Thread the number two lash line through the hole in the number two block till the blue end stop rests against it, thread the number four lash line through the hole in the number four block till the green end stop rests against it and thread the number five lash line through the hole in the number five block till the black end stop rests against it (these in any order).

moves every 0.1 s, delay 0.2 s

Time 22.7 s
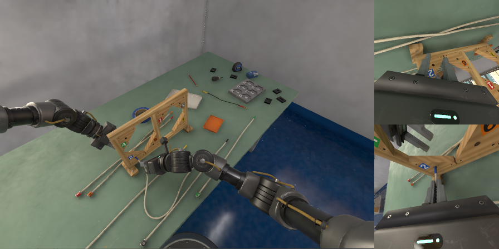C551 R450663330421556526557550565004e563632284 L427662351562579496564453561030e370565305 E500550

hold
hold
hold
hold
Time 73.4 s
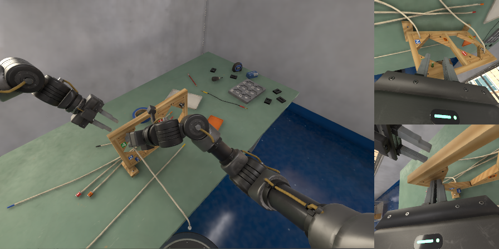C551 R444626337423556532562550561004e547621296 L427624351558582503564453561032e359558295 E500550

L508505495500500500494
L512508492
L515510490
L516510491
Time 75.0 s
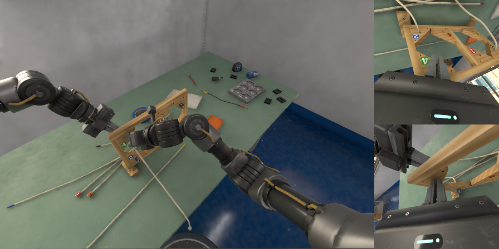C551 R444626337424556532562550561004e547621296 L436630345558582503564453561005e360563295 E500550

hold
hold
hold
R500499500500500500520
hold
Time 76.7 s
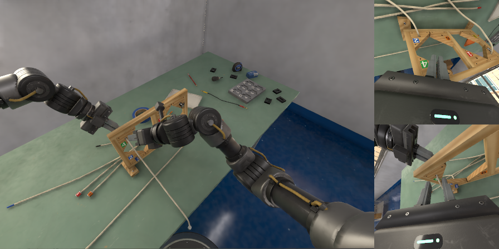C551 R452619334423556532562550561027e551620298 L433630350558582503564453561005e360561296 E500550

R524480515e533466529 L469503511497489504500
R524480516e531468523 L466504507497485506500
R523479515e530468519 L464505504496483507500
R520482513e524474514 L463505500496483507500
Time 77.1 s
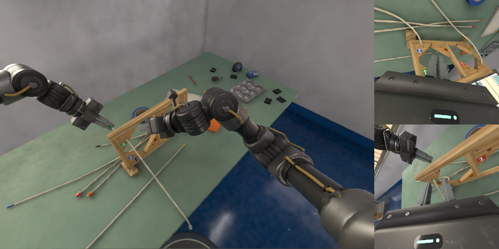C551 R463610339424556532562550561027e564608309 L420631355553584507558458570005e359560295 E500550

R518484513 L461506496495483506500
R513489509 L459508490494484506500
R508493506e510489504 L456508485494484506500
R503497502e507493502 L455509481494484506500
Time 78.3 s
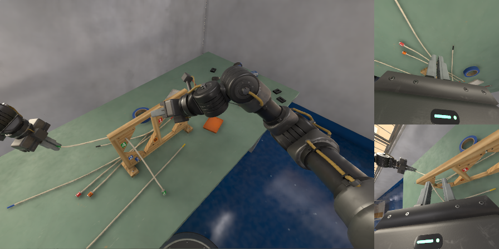C551 R473602346424556532562550561027e577595316 L366643337523597509507489599005e346559273 E500550

L462515469495493502500
L462515469496493502500
L462515470496493502500
L463515472497494502500
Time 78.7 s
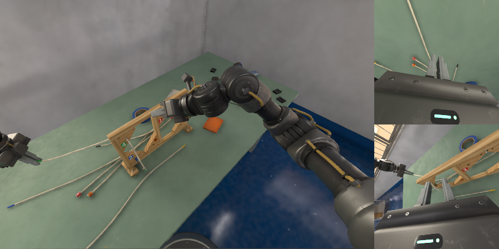C551 R473602346424556532562550561027e577595316 L349650324519598505497496600005e343559265 E500550

L464515474498496501500
L465516476499497501500
L466516477500497501500
L467515478
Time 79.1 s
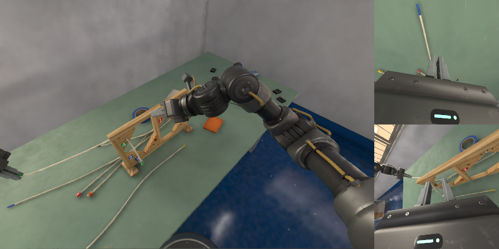C551 R473602346424556532562550561027e577595316 L333656312518598502489500599005e341560260 E500550

L469513480500498500500
L473511483
L478508488500499501500
L482505492
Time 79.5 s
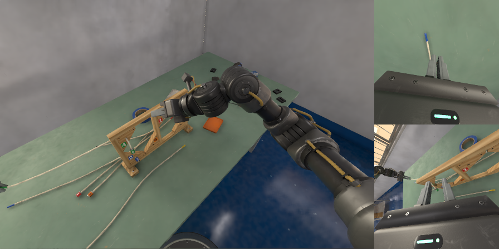C551 R473602346424556532562550561027e577595316 L319662304518598503486500599005e341563259 E500550

L484503494
L487502495e502504510
L489502496e502503509
L492501497e502503506
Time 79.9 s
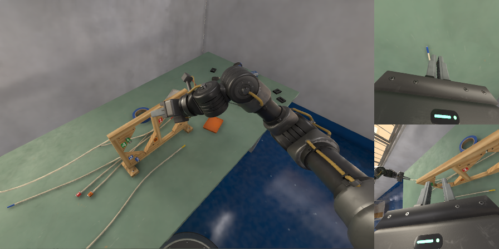C551 R473602346424556532562550561027e577595316 L312665300517599503485499599005e343566262 E500550

R500500500 L495500498e501502504
L497500499e500501503
hold
hold
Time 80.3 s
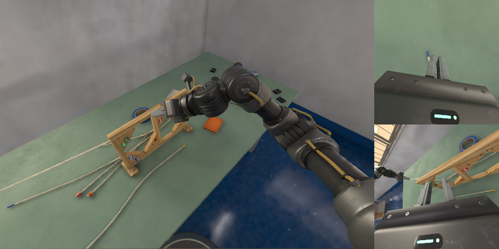C551 R473602346424556532562550561027e577595316 L309665299517598503485499599005e344567265 E500550

hold
L499500499
hold
L502502500500500500500
L506504501500500499500
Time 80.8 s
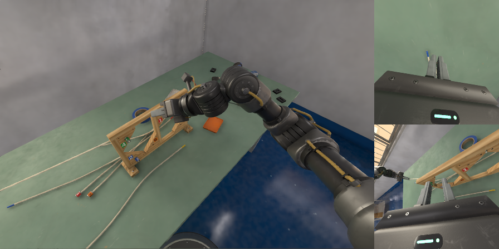C551 R473602346424556532562550561027e577595316 L308665299517599503485499599005e344567265 E500550

L512508503500500498500
L517511506500500498500
L523513507500499497500
L526514508501499496500
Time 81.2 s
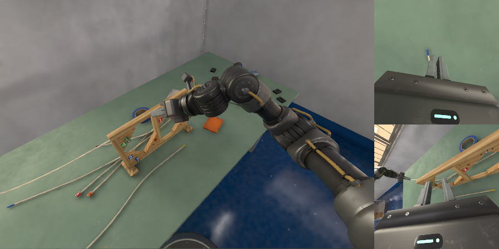C551 R473602346424556532562550561027e577595316 L312667300519598503485500599005e344567265 E500550

L527515508501500496500
L526514508501500497500
L524513508500500497500
L520511506500500497520
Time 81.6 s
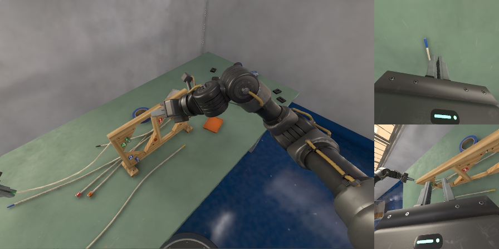C551 R473602346424556532562550561027e577595316 L324675304524597504485500599005e344570263 E500550

L515508504
L509504503501500499521
hold
L501500500
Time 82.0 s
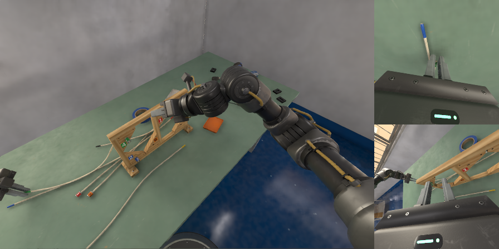C551 R473602346424556532562550561027e577595316 L331678306527596504485500599016e344572264 E500550

hold
L501499500
L501494500
L500488500
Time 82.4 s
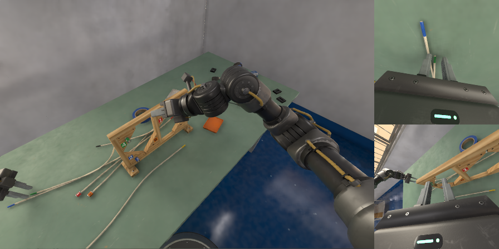C551 R473602346424556532562550561027e577595316 L331678306527596504484500599026e344572264 E500550

L500479499
L501472500501502500500
L502469500503506499500
L503469500505509499503
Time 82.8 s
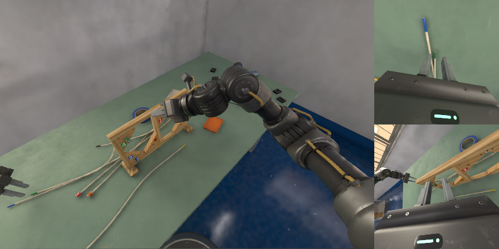C551 R473602346424556532562550561027e577595316 L331672306527596504485500599026e343569261 E500550

L505470500507512498500
L506473500509514498505
L506475500510515498500
L506476500509514498500
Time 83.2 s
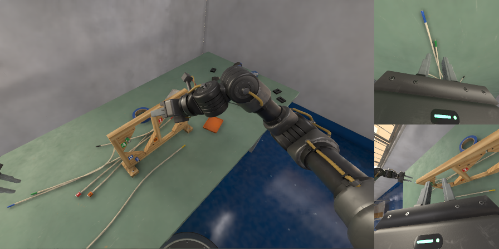C551 R473602346424556532562550561027e577595316 L333658306530595510502489599031e339560252 E500550

L507478499506510498500
L507482498
L507487496498496500500
L507491495494490501500
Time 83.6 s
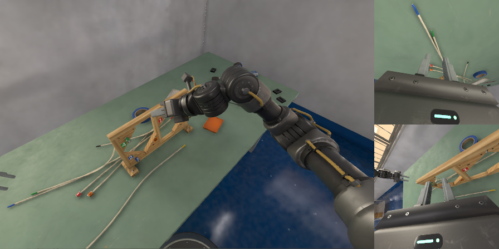C551 R473602346424556532562550561027e577595316 L336649306534593514516480597031e338557247 E500550

L507493493491486501500
L507494493490485501500
L507494494491486502500
L506495495492488502500
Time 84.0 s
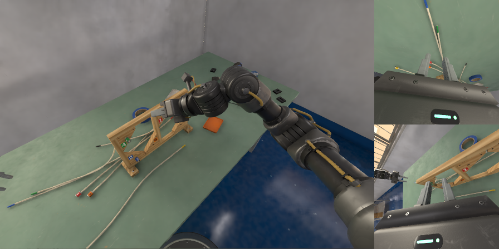C551 R473602346424556532562550561027e577595316 L338645303530595510501489599031e338555244 E500550

L504497496494491501500
L503498497496494500500
hold
hold
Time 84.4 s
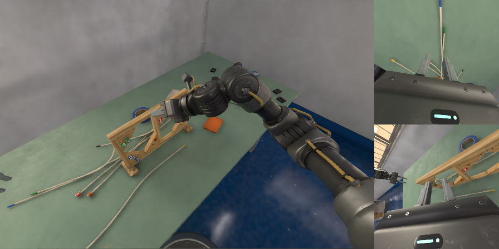C551 R473602346424556532562550561027e577595316 L340644301527596505485499599031e338554243 E500550

hold
hold
hold
L501500501
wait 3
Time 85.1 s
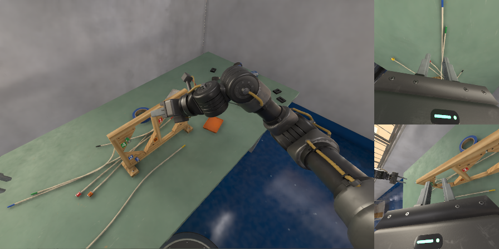C551 R473602346424556532562550561027e577595316 L341643301527596504484500599031e338554244 E500550

hold
hold
hold
hold
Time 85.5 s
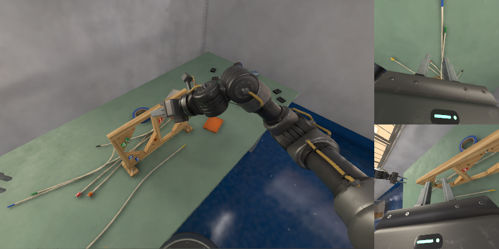C551 R473602346424556532562550561027e577595316 L341643301527596504484500599031e338554244 E500550

hold
hold
hold
hold
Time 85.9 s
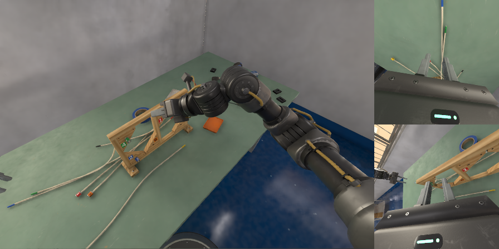C551 R473602346424556532562550561027e577595316 L341643301527596504484500599031e338554244 E500550

done
